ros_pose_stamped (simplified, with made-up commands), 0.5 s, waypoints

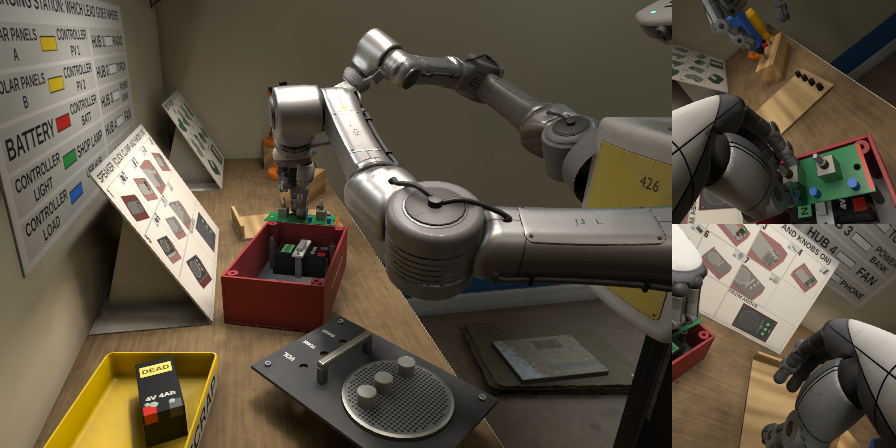R 565 -414 1042, 0 0 -100, 100 -4 0, 43, tips 14 22 135, 25 80 136, 7 81 136, -11 43 71. L 623 -234 961, 0 -2 -100, -9 100 -2, 9, tips 17 -38 133, 26 -65 135, 7 -61 134, -11 -46 60. Base. Camera 615 645 1271, -7 -93 -36, -100 6 2
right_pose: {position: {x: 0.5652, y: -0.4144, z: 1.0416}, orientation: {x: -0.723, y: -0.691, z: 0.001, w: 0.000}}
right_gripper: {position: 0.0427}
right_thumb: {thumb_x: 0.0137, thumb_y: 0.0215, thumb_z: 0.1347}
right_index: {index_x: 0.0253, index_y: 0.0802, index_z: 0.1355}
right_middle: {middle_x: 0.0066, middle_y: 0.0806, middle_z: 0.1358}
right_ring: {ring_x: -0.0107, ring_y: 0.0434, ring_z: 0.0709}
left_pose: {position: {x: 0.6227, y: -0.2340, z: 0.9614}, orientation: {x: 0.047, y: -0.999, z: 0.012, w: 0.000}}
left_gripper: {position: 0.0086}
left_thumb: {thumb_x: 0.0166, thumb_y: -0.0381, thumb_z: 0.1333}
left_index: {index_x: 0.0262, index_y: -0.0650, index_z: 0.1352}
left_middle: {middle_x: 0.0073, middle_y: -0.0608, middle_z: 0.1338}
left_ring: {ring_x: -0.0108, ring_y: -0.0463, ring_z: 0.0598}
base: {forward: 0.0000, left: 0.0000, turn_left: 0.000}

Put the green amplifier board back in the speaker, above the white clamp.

right_pose: {position: {x: 0.5652, y: -0.4139, z: 1.0418}, orientation: {x: -0.723, y: -0.691, z: 0.001, w: 0.000}}
right_gripper: {position: 0.0428}
right_thumb: {thumb_x: 0.0135, thumb_y: 0.0218, thumb_z: 0.1346}
right_index: {index_x: 0.0253, index_y: 0.0797, index_z: 0.1355}
right_middle: {middle_x: 0.0066, middle_y: 0.0801, middle_z: 0.1357}
right_ring: {ring_x: -0.0108, ring_y: 0.0438, ring_z: 0.0707}
left_pose: {position: {x: 0.6233, y: -0.2340, z: 0.9438}, orientation: {x: 0.048, y: -0.999, z: 0.015, w: -0.003}}
left_gripper: {position: 0.0000}
left_thumb: {thumb_x: 0.0126, thumb_y: -0.0551, thumb_z: 0.1273}
left_index: {index_x: 0.0228, index_y: -0.0494, index_z: 0.1291}
left_middle: {middle_x: 0.0075, middle_y: -0.0612, middle_z: 0.1340}
left_ring: {ring_x: -0.0108, ring_y: -0.0462, ring_z: 0.0601}
